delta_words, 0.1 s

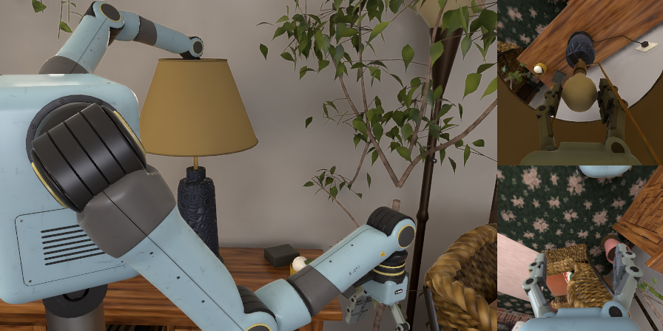R 256 542 707, -1 100 -1, -47 0 88, 104. L -181 232 1439, 3 100 3, -76 0 65, 63. Camera 812, 0 27 96, 100 -1 0

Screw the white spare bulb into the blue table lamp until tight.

R right 0 L right 0 ccw 3
